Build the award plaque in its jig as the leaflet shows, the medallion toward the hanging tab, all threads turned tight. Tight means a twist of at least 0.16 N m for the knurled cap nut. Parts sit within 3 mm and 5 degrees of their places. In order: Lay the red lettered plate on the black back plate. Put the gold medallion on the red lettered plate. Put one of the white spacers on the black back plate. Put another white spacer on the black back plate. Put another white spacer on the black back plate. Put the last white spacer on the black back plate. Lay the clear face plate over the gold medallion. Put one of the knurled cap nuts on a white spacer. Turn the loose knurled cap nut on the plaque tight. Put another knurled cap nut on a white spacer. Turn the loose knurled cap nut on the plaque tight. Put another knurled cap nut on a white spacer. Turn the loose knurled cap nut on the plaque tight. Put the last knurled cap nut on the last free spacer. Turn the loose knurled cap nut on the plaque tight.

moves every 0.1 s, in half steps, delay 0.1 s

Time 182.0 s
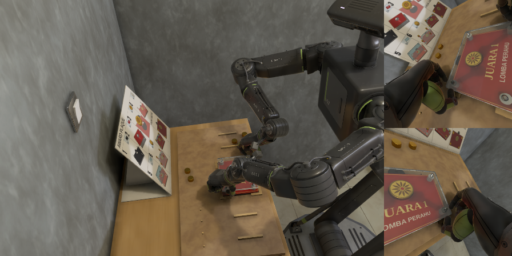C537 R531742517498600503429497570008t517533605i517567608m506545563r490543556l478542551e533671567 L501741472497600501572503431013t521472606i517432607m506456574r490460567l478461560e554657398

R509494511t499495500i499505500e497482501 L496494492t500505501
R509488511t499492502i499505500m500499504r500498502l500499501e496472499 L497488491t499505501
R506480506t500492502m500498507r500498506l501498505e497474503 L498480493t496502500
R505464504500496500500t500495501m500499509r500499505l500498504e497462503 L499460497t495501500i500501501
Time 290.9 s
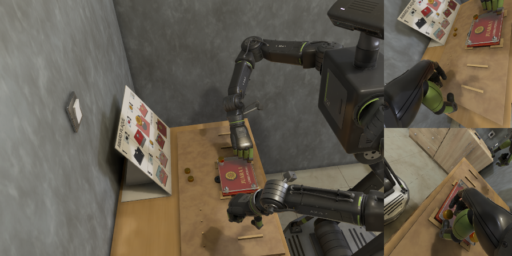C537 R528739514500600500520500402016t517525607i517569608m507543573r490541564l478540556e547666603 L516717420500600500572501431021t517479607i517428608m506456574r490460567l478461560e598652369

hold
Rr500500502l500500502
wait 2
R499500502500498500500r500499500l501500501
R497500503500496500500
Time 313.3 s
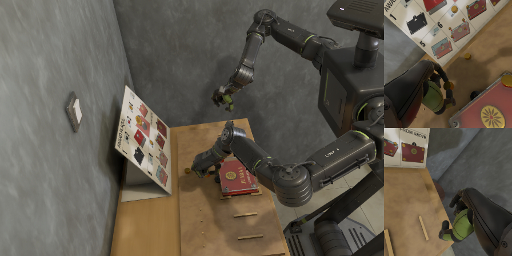C537 R510718570500600500432500573021t517522606i517572608m507543574r490541565l479539560e561643615 L492731482499600500599501487009t517470606i518437608m507455563r490459557l478459551e549674409

L567502455
L551512466
L535522476t501494498r500498499
L518518489
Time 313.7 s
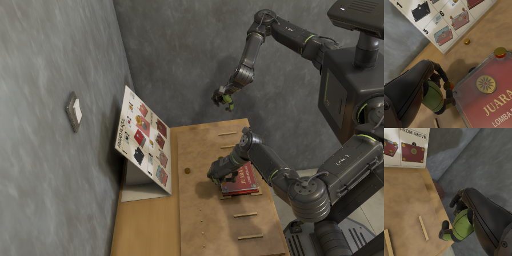C537 R510718571500600501432500573021t517522606i517572608m507543574r490541565l479539560e561643615 L503734475499600500599501487009t517470606i518437608m507455563r490458556l478458551e555675400

hold
L502498501
hold
hold
L503500499
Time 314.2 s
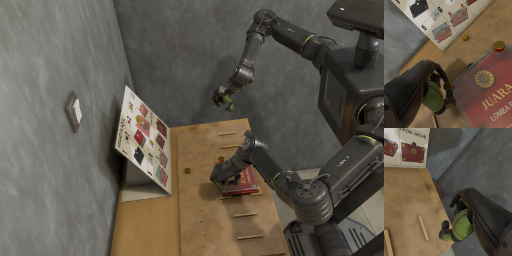C537 R510718571501600501432500573021t517522606i517572608m507543574r490541565l479539560e561643615 L504735475500600500599500487009t518470606i518437608m507455563r490457556l478458551e555675399

L501504498
L501506498
L502506501
L502504501
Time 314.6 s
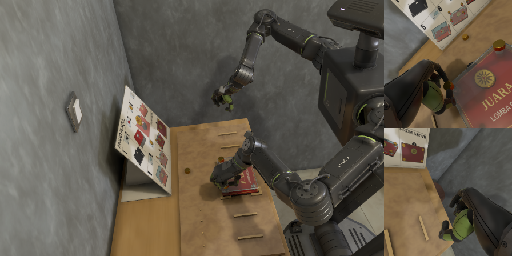C537 R510718571500600501432500573021t517522606i517572608m507543574r490541565l479539560e561643615 L504736475500600500599500487009t518470606i518437608m507455563r490457556l478458551e555676399

L503502499
L503502499
L503504499
L503498499
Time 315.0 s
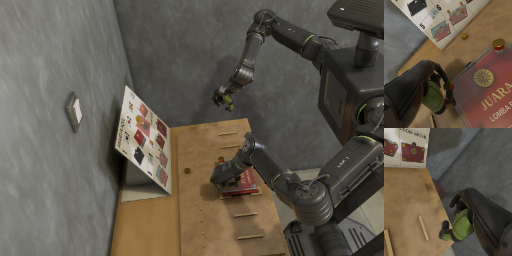C537 R510718571500600501432500573021t517522606i517572608m507543574r490541565l479539560e561643615 L504737475500600500599500487009t518470606i518437608m507455563r490457556l478458551e555676400

hold
hold
hold
hold
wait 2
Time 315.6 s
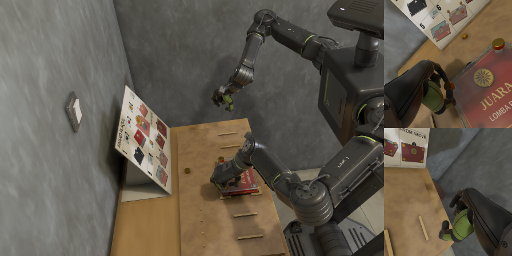C537 R510718571500600501432500573021t517522606i517572608m507543574r490541565l479539560e561643615 L504737475500600500599500487009t518470607i518437608m507455563r490457556l478458551e555676400

L501496498499516502500
L500496500500540500500
L500498500500554500500
L501498498500560500500
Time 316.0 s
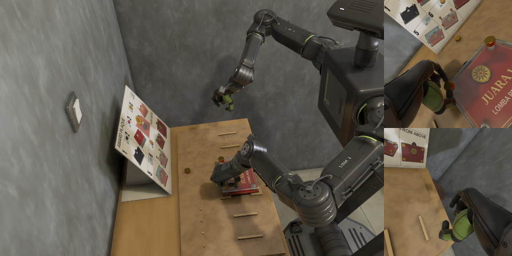C537 R510718571500600501432500573021t517522606i517572608m507543574r490541565l479539560e561643615 L503737475500600500593500463009t518470607i518437608m507455563r490457556l478458551e557674396

L501498498502562501500
L500498500502556501500
L500498500502538501500
hold
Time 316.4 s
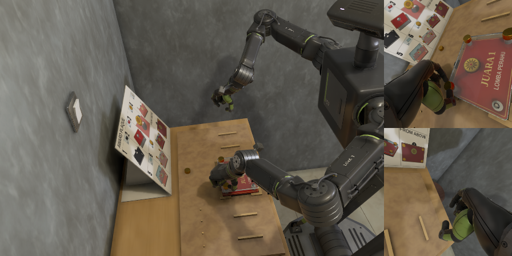C537 R510718570500600501432500573021t517522606i517572608m507543574r490541565l479539560e561643615 L503737475500600500572501430009t518470607i518437608m507455563r490457556l478458551e558670394

hold
L503496499500500500500
hold
L503500499t500497499i500503499
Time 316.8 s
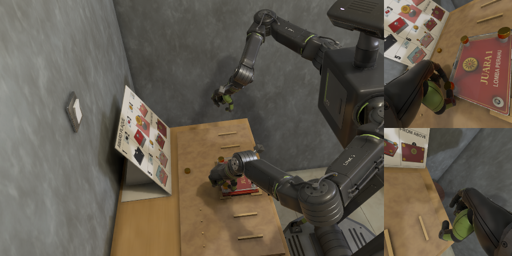C537 R510718571500600501432500573021t517522606i517572608m507543574r490541565l479539560e561643615 L503737475499600501571501430009t518470607i518437608m507455563r490457556l478458551e558669394

L503504499500496500500t500501500i500499500
L503504499498480499500t500503500i500497500
L503498499498460499500t500505501i500495500
L504496499500434500500t500505501
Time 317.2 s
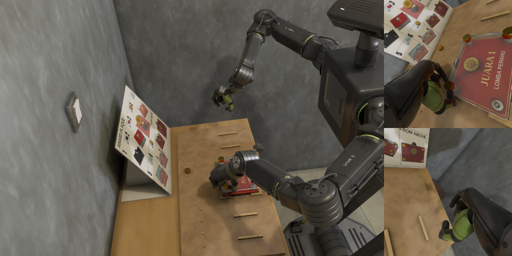C537 R510718571500600501432500573021t517522606i517572608m507543574r490541565l479539560e561643615 L503737475500600500581500441013t518473607i518434608m507455563r490457556l478458551e558671394

L504494499500410500500t499503500m500501502r500501502l500501501
L502494501500398500500i499499500m500502506r500502504l500502504
L504494501499392502500m500502507r500504505l501503504
L504496501497392501500m500501507r500502506l501501505e460542584
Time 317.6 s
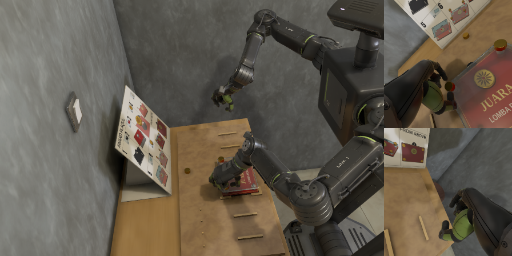C537 R510718570500600501432500573021t517522606i517572608m507543574r490541565l479539560e561643615 L504737475500600501599500511017t517476607i517432608m507457568r490459559l478460554e553678404

L504498501498392499500m500500506r500501503e455516593
L506500500499390497500r500500502l500500502e450476597
L504496499496392499500r500500502l500500502e452448596
L504498499496390499500m500500501e460444596
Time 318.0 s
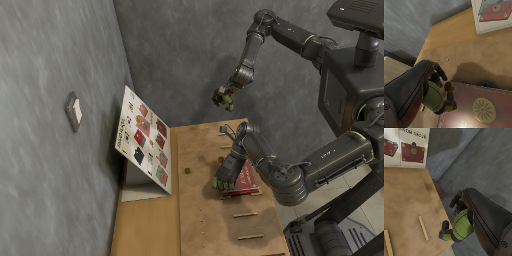C537 R510718571501600501432500573021t517522606i517572608m507543574r490541565l479539560e561643615 L504737475500600501560500580017t517476607i517432608m507457573r490460563l478461557e543676423

L504498499499392497500r500500502e470448591
L504500499499392497500r500500502l501500502e483458579
L502500501498392499500e488464576
L502498501500420500500e493472553
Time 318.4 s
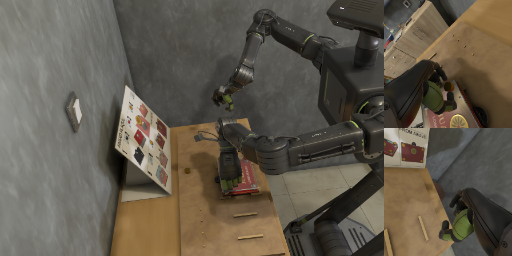C537 R510718571500600501432500573021t517522606i517572608m507543574r490541565l479539560e561643615 L504737475500600499482501598017t517476607i517432608m507457574r490460566l479461559e538666441

L502496501500466500500
L503494499500492500500
L503500497
hold
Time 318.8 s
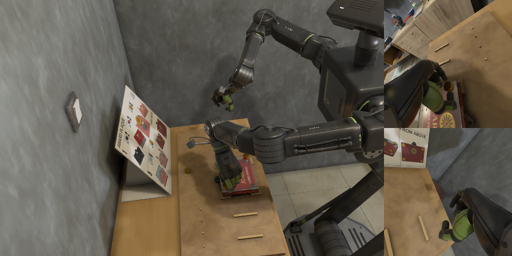C537 R510718571501600501432500573021t517522606i517572608m507543574r490541565l479539560e561643615 L505737476500600499467501594017t517476607i517432608m507457574r490460566l479461560e538665443

hold
hold
L502502501500498500500
L501504503502492501500
L502500501502472501500e500500513
